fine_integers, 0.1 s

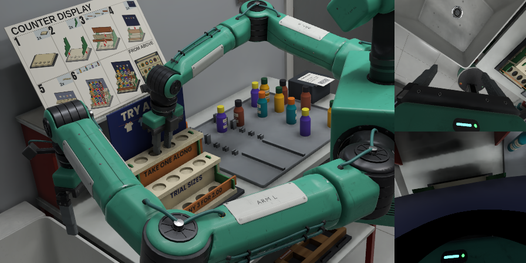R 637 -100 164, 17 -8 -98, -43 -90 0, 30. L 617 344 259, 0 0 -100, 0 -100 0, 110. Base. Camera 35 1181 939, 32 -83 -46, -94 -32 -8
63676,-9968,16359,30138,-6753,2896,2993,61701,34436,25897,-31412,-1,30,11000,0,0,0

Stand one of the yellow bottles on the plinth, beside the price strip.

63704,-10057,17166,30137,-6757,2895,2993,61700,34440,25895,-31406,-1,30,11000,4,1,-2
